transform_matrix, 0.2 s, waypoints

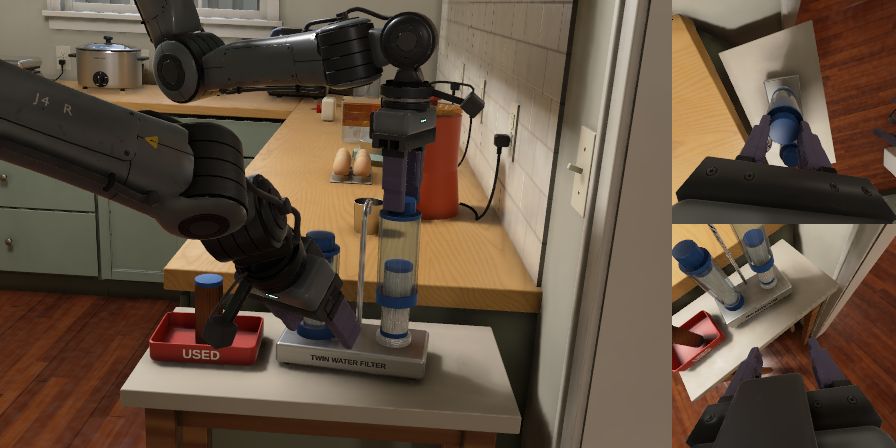R 407 -163 147, 34 58 -74, 86 -50 0, 66. L 497 48 244, 2 -1 -100, -46 -89 0, 39. Base. Camera 453 -942 497, -4 96 -28, 100 6 4
right matrix: 0.374 0.864 0.337 0.407 0.641 -0.504 0.578 -0.163 0.670 0.000 -0.743 0.147; gripper: 0.066
left matrix: 0.888 -0.460 0.022 0.497 -0.460 -0.888 -0.011 0.048 0.025 -0.001 -1.000 0.244; gripper: 0.039
base: 0.000 0.000 0.000

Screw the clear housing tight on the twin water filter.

right matrix: 0.375 0.864 0.336 0.406 0.641 -0.503 0.579 -0.162 0.670 -0.001 -0.743 0.147
left matrix: 0.897 -0.441 0.002 0.500 -0.441 -0.897 -0.001 0.047 0.002 0.000 -1.000 0.217; gripper: 0.029
